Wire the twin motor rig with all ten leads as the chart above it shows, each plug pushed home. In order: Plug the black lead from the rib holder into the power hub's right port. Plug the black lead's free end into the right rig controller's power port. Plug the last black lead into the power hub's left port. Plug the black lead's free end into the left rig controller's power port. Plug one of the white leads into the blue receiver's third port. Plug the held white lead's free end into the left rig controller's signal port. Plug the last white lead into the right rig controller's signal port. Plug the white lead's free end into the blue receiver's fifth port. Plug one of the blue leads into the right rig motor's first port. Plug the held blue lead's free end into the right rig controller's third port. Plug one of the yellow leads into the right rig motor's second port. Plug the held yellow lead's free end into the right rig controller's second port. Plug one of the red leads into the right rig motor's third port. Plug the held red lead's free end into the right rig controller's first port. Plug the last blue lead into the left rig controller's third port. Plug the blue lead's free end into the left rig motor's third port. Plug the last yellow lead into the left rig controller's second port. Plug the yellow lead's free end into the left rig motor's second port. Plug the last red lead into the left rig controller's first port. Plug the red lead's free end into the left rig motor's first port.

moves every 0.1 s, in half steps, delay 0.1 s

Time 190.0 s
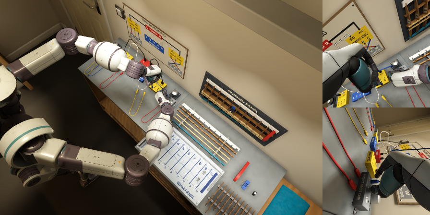C564 R504845441541566563429479567014t521534653i523582655m509554591e467765295 L486797437499600499430499428000t524450634i528435635m509444579e364743473

R467462468502500499500m500500502
R455450461506498500500
R441440455511498501500
R431434458515498502500
R422434475515498502500
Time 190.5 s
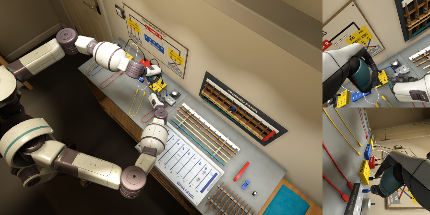C564 R491831431541561568429474566013t521534653i523582655m509554592e463761277 L486797437499600499430499428000t524450634i528435635m509444579e364743473

R419442501513498502500
R425462537
R443484561
R479498563
R514508548
